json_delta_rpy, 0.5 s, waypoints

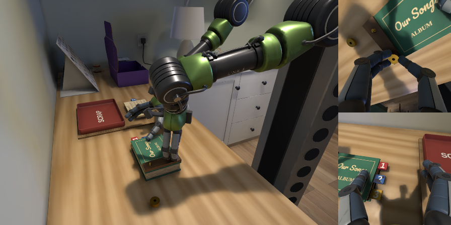R 545 40 52, 76 34 -56, 46 -88 9, 120, tips 0 -69 146, 12 68 147, -12 68 147. L 454 206 60, 3 7 -100, -43 -90 -8, 13, tips 0 15 144, 12 -14 146, -12 -14 146. Base. Camera 543 636 423, -15 -87 -47, -99 16 2

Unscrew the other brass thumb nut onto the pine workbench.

{"right": {"position": {"x": -2.4, "y": -2.3, "z": -9.8}, "rotation": {"roll": -2.9, "pitch": -0.4, "yaw": 0.0}, "grip": 0.92, "thumb": {"thumb_x": 0.0, "thumb_y": 3.1, "thumb_z": 1.3}, "index": {"index_x": 0.0, "index_y": 0.1, "index_z": -0.1}, "middle": {"middle_x": 0.0, "middle_y": 0.1, "middle_z": -0.1}}, "left": {"position": {"x": 2.7, "y": 0.0, "z": -0.4}, "rotation": {"roll": -0.4, "pitch": 0.4, "yaw": 70.0}, "grip": 0.00, "thumb": {"thumb_x": 0.0, "thumb_y": -11.2, "thumb_z": -4.3}, "index": {"index_x": 0.0, "index_y": 8.5, "index_z": -3.2}, "middle": {"middle_x": 0.0, "middle_y": 8.4, "middle_z": -3.2}}, "base": {"forward": 0.1, "left": 0.0, "turn_left": 0.0}}
